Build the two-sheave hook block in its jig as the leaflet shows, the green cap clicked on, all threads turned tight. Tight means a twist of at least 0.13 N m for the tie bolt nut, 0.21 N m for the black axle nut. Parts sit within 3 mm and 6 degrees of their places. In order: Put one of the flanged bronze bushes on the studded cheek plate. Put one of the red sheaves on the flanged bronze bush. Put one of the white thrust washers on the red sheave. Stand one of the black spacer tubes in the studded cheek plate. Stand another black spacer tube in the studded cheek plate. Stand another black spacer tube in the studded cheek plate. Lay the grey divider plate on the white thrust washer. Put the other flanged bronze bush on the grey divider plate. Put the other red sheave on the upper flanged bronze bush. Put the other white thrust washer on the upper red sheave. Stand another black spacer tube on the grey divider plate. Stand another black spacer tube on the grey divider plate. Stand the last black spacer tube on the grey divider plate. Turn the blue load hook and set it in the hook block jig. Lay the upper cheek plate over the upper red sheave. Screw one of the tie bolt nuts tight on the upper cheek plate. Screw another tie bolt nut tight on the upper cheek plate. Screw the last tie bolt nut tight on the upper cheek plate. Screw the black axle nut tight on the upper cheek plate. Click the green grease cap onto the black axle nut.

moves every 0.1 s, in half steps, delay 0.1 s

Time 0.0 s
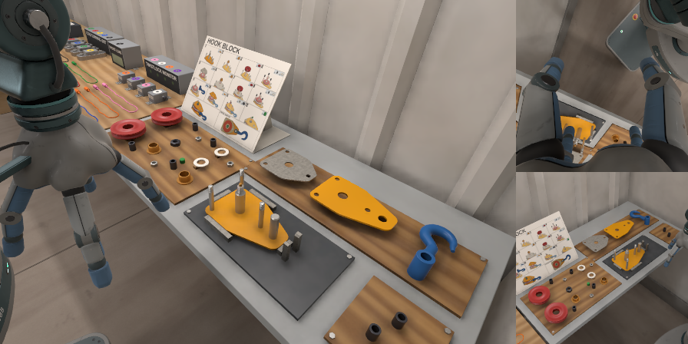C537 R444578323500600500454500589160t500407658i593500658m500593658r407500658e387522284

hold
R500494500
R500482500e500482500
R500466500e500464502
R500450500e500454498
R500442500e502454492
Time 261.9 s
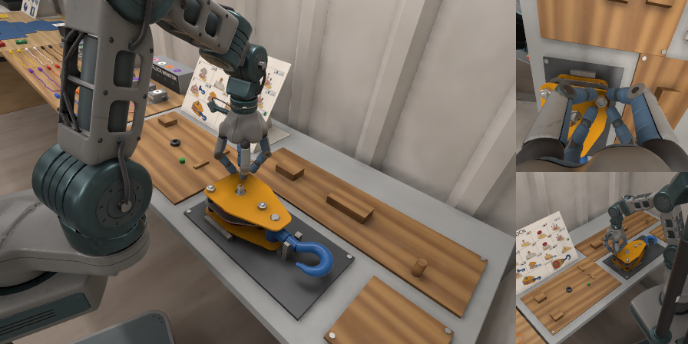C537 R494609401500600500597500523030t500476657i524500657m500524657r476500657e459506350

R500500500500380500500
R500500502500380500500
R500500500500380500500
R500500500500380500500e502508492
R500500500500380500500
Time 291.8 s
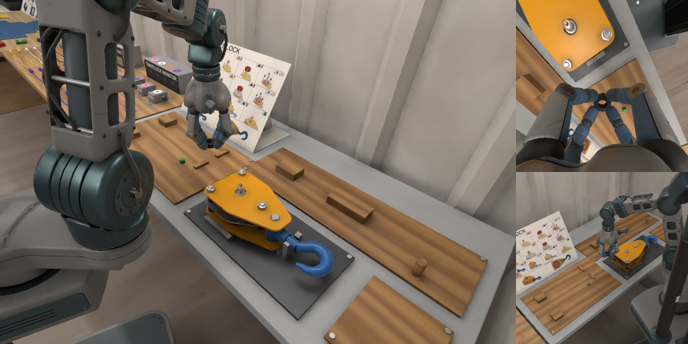C537 R475597410500600501412500548026t500478656i523500657m500523657r478500657e451504347

R567504407498390500500
R565514409498400500500
R551528427500430498500
R535534450500462498500
R518524476
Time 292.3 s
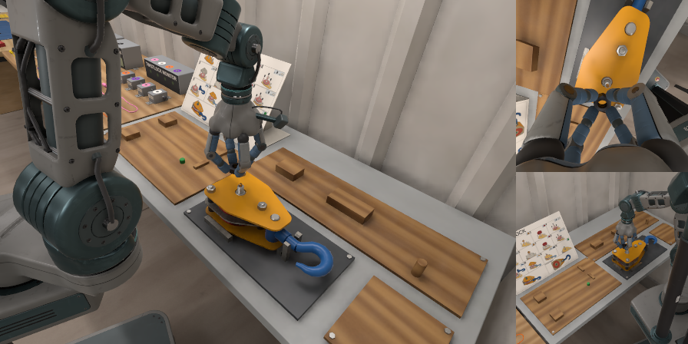C537 R491599387500600501408500462026t500478656i523500657m500523657r478500657e453503334

R506508492500496500500
hold
hold
hold
hold
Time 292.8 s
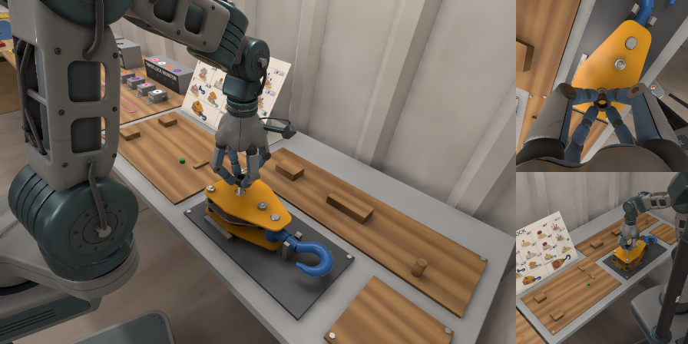C537 R494602384500600501410500455026t500478656i523500657m500523657r478500657e454503333

R500504502
R500508502
R500516502i485501494r515501494
R500520500i485501494r515501494
R500522500i486501494r515501493
R500520500i486501493r515501493
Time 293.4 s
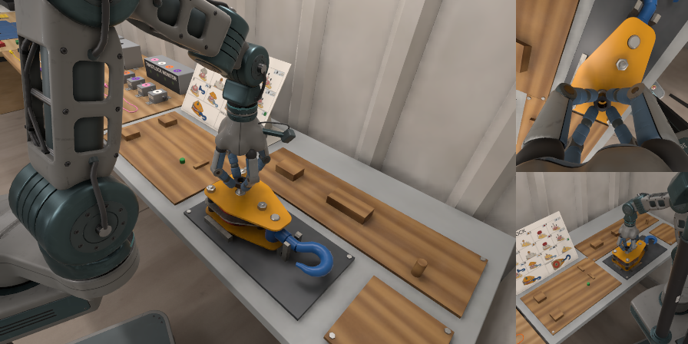C537 R494606384500600501410500455026t500478656i523500657m500523657r478500657e455504335

R500514500i485501493r515501493
R500508500500508500500i485501493r515501493
R502502500500548498500i486501493r515501493e502504498
R502502500500592500500i486501493r515501493
R502502500500614500500t500507497i486502493r515502493
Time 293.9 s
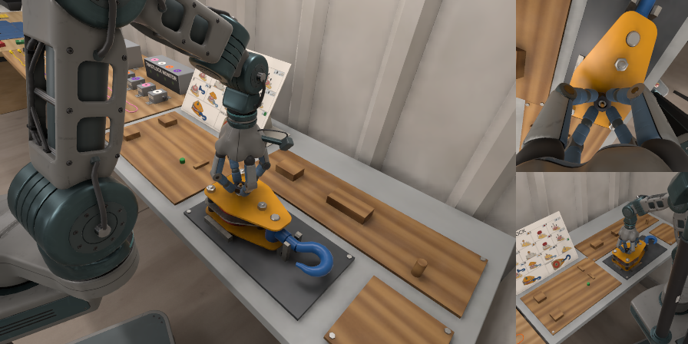C537 R494609384500600500405500468026t500478656i523500657m500523657r478500657e456505336

R502502500500620500500i486502494r515502493
R502502500500620500500i485502494r515502493
R502502500500620500500i485502493r515502493
R502502500498620500500i485502493r515502493
R500502500500620500500i485502493r515502493
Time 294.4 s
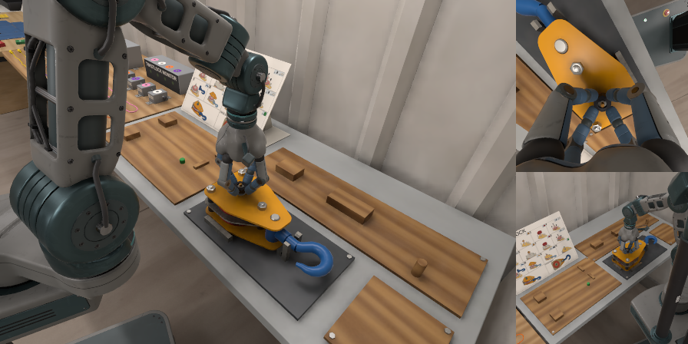C537 R494609384500600500426500567026t500478656i523500657m500523657r478500657e456504336

R500502500500620500500i485502493r515502493
R500502500500618500500i485502493r515502493
R500502500500618500500i485502493r515502493
R500502500500618500500i485502493r515502493
R500502500500618500500i485502493r515502493e502502504
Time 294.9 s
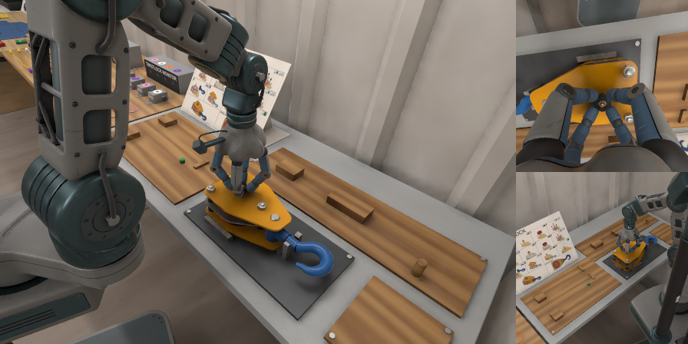C537 R494609384500600500525500597026t500478656i523500657m500523657r478500657e455503338

R500502500500620500500i485502493r515502493
R500502500500620500500i485502493r515502493
R502502502500618500500i485502493r515502493
R502502502500618500500i485502493r515502493
R502502500502618500500i486502493r515502493
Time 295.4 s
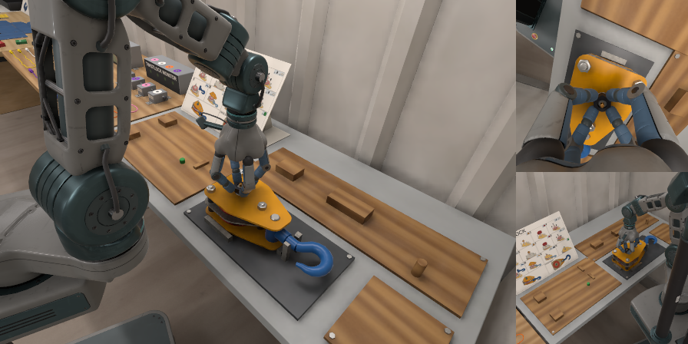C537 R493609384500600499597500523026t500478656i523500657m500523657r478500657e455503339

R502502502502620500500i486502494r515502493
R502502502500620500500i486502494r515502493
R502502502500618500500i486502494r515502493e498500506
R502502502500618500500i486502494r515502493
R502502500500618500500i486502494r515502493
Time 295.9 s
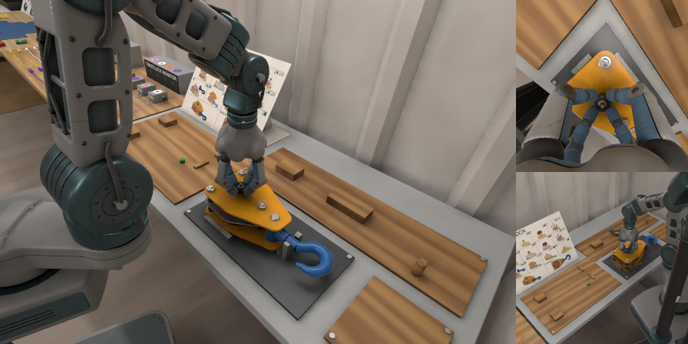C537 R493609384499600500566500425026t500478656i523500657m500523657r478500657e453502341

R502502502500620500500i486502494r515502493
R502502500500620498500i486502494r515502493
R502502500500610498500i486502494r515502493
R502502500500570500500i486502494r515502493e500500504
R502502500500528500500i485502493r515502493
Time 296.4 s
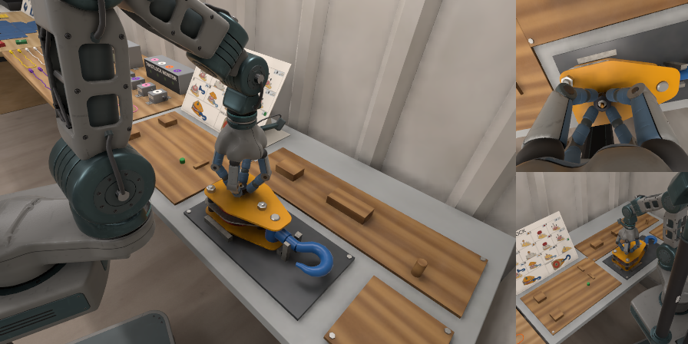C537 R493609384500600500466500406026t500478656i523500657m500523657r478500657e451502344

Ri485502493r515502493
Ri486502494r515502493
Rt500506498i489502495m500489495r512502495
R502502500500496500500t500502499i496501498m500496498r504501498
R502500500500494500500t500499500i501500500m500501500r499500500
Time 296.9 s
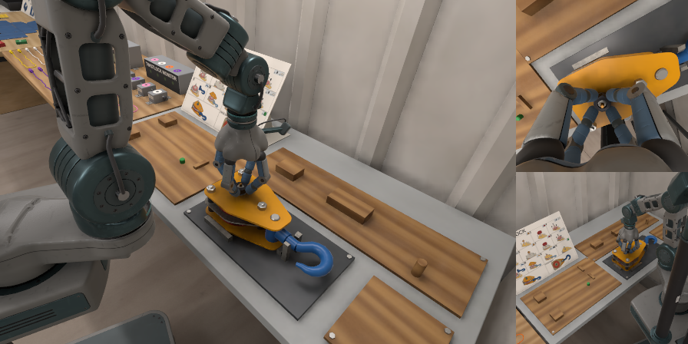C537 R493609384500600500455500411026t500478656i523500657m500523657r478500657e451502343

R502500500500490500500t500497500i503500500m500503500r497500500
R502500500500480500500t500495500i505500500m500504500r495500500
R500500500500442500500i504500500
R500498500500404500500t500498500m500502500
R500500500500386500500r499500500
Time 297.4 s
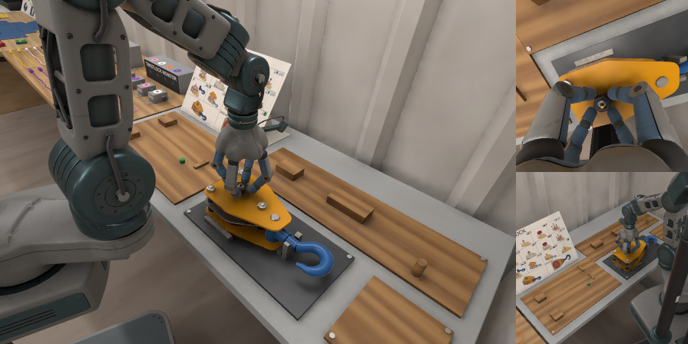C537 R494609384500600500474500403036t500473657i528500657m500527657r473500657e452502343

R500500498500382500500t500499500i501500500m500501500r498500500
R500500500500382500500i501500500m500502500
R500500500500382500500t500498501i501500500
R500500500500382502500
R500500500500382502500i501500500
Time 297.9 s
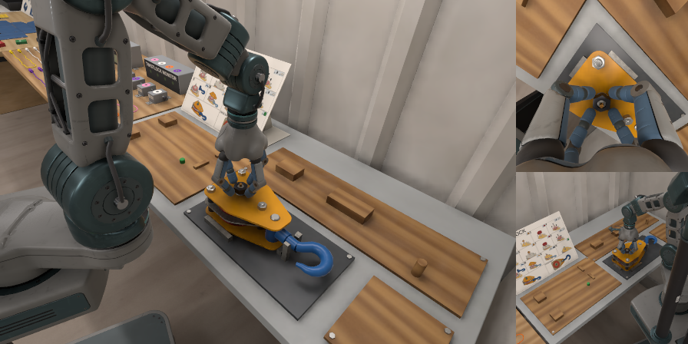C537 R494609384500600499572500431039t500471657i529500657m500529657r470500657e453502341

R500500500500382500500
R500500500500382500500
R500500500500382500500
R500500500500382502500
R500500500500382500500
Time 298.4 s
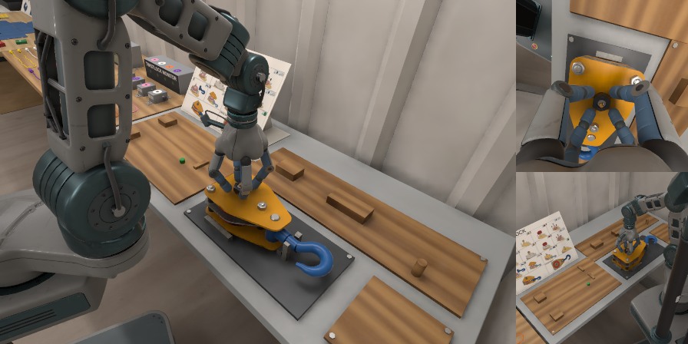C537 R494609384500600499595500531041t500470658i530500657m500530657r470500657e454503340

R500500500500382500500
R500500500500382500500e504506488
R500500500500382500500
R500500498500382500500
R500500500500382500500
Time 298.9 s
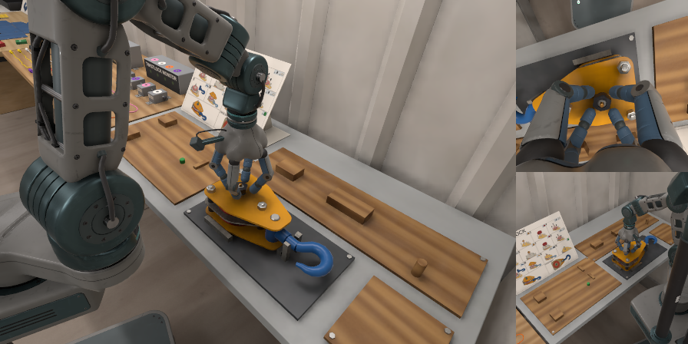C537 R494609384500600499518500598041t500470658i530500657m500530657r470500657e455504337

R500500502500382500500
R500498500500382500500
R500500500500382500500
R500500500500382500500
R500500500500382500500
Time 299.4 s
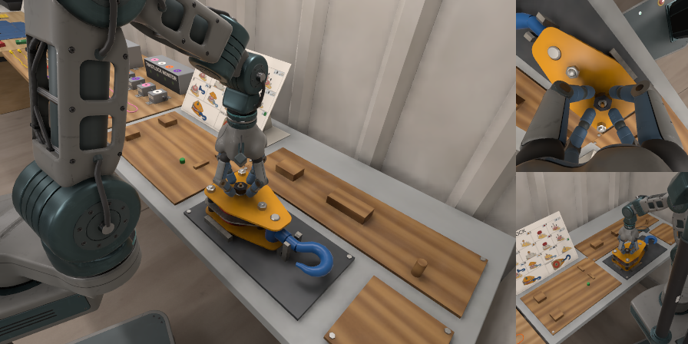C537 R494609384500600500421500562041t500470658i530500657m500530657r470500657e456504336

R500500500500390500500
R500500500500430500500
hold
hold
hold
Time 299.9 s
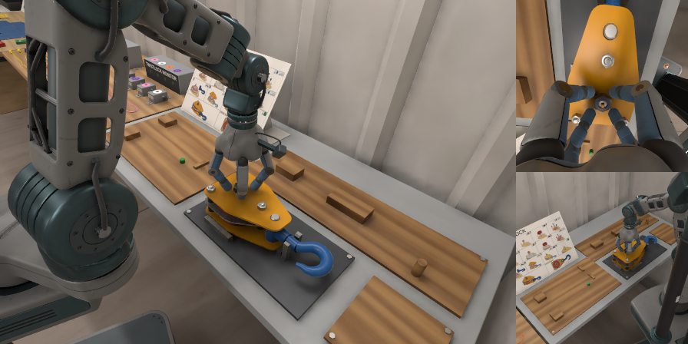C537 R494609384500600500400500492041t500470658i530500657m500530657r470500657e456505336

Rt500505500i496500500m500496500r505500500
hold
Rt500505500i496500500m500496500r505500500
Rt500505500i496500500m500496500r505500500
Rt500505500i496500500m500496500r505500500
Rt500505500i496500500m500496500r505500500
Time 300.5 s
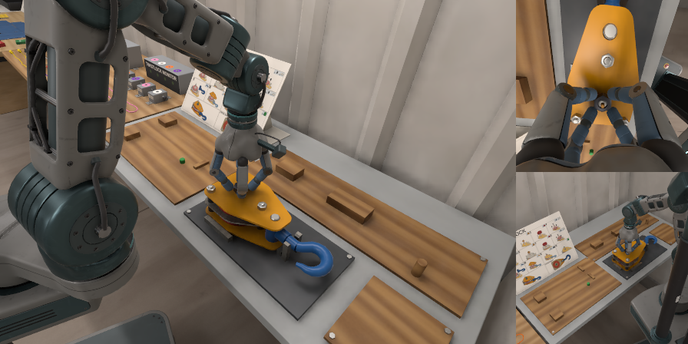C537 R494609384500600500400500493030t500477658i525500657m500525657r476500658e456505336

Rt500502499i499500499m500498499r502500499
Rt500505497i494500497m500494497r507500496
Rt500508496i490500495m500489495r511500494
Rt500509496i488500495m500488495r513500494
R500498498500526500500m500488495r512500495
R500498498500572500500
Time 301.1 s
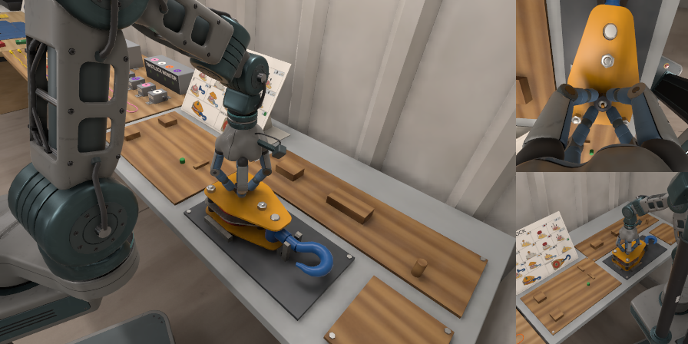C537 R494609384500600500400500495027t500478657i523500657m500524657r478500657e456505336

R500500498500606500500i490500496
R500500500500618500500
R500500500498620500500
R500498500498620500500
R500498500500620500500e500500498
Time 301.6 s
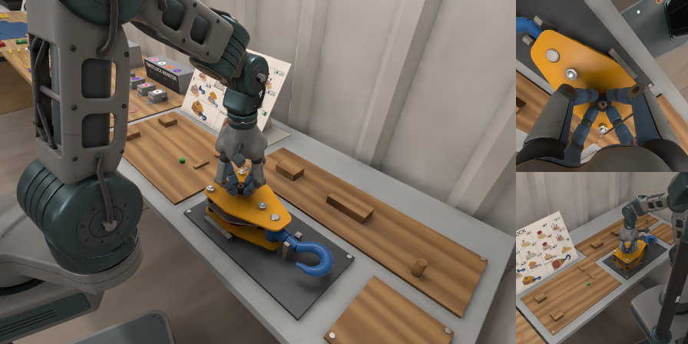C537 R494609384500600499439501580027t500478657i523500657m500524657r478500657e456504337

R500500498500620498500
R500500498500620498500
R500500500500620500500
R500500500502620500500
R500500500500620500500
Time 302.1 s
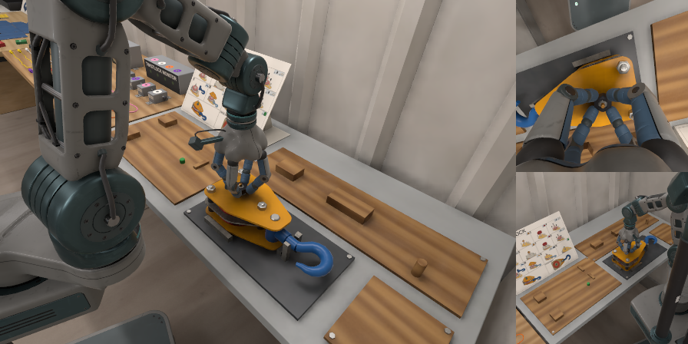C537 R493609383500600499543501590026t500478657i524500657m500524657r478500657e455504338

R500498500500620500500
R502500500500620500500
R502500500500620500500
R502500500500620500500e500500500
R502500500500620498500
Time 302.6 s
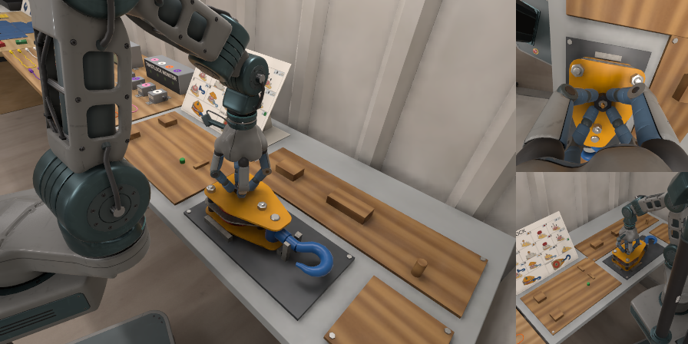C537 R493609384499600499600501503026t500478657i523500657m500524657r478500657e454503340

R502498498500620498500
R502500500500620500500
R502500498500620500500
R502500498500620500500
R502500498500620500500
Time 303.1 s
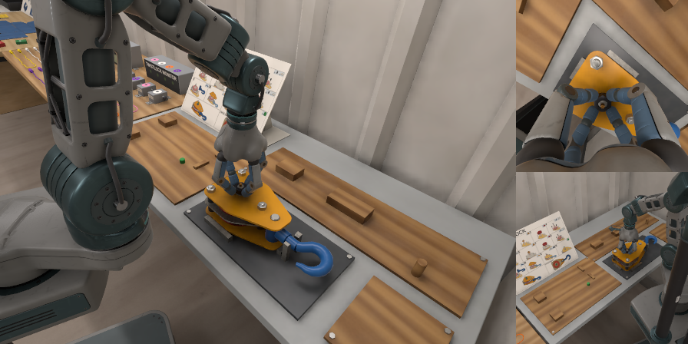C537 R493609384499600500549500413026t500478657i523500657m500524657r478500657e453502341

R502500498500620498500
R500500498500620498500e494498506
R500500498500594500500
R500500498500548500500
hold
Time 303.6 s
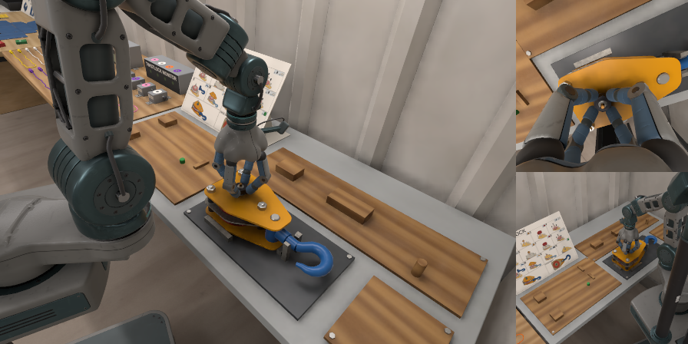C537 R493609384500600501457501410026t500478657i523500657m500524657r478500657e451502343

hold
hold
R500498498t500504499i495500498m500494498r506500498
R500498498498496500500t500500501i501500500m500499500r501500500
R500498498500490500500t500498500i502500500m500502500r498500500
R500500498500480500500t500496499i504500500m500504500r496500500
